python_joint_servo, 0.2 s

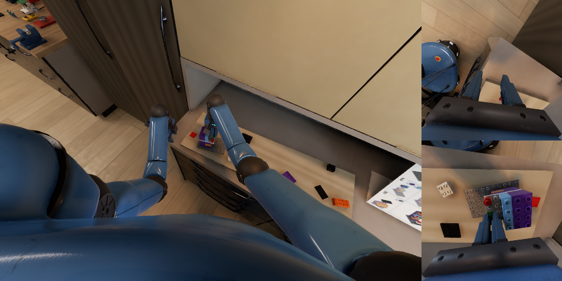R joints -33 41 53 0 -94 36, 569 107 864, 0 0 -100, 5 100 0, 8. L joints 16 13 91 2 -100 -106, 517 332 823, 8 -2 -100, 100 0 8, 41. Torso joints 686. Base. Camera 96 16 1596, 50 12 -86, 23 -97 0
right.servo_j([-0.582, 0.716, 0.930, 0.003, -1.645, 0.632])
right.gripper.move(0.008)
left.servo_j([0.280, 0.233, 1.582, 0.040, -1.744, -1.846])
left.gripper.move(0.041)
torso.move(0.686)
base.move(0.000, 0.000, 0.000)

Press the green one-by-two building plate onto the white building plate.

right.servo_j([-0.582, 0.719, 0.911, 0.003, -1.629, 0.632])
right.gripper.move(0.000)
